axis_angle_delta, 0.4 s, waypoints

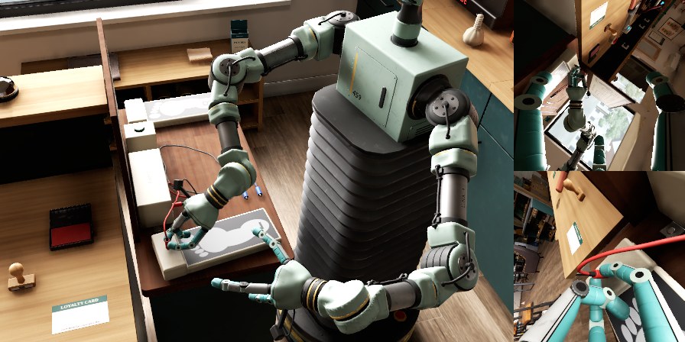R 693 18 71, 80 0 -59, -59 -4 -80, 18, tips 0 28 100, 13 2 142, -10 -2 140. L 629 285 231, 44 -85 -28, 86 30 42, 142, tips 0 82 147, 71 -41 147, -71 -41 147. Base. Camera 955 855 1122, -38 -62 -68, -87 50 3

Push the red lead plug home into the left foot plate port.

right position: 0.0 -0.1 -0.5; rotation: 0.91 -0.20 -0.36 0.2; gripper: 0.3; thumb: 0.0 0.0 0.0; index: -1.4 -0.2 -0.7; middle: 1.3 0.3 -0.6
left position: 0.0 -0.1 0.0
base: 0.0 0.0 0.0
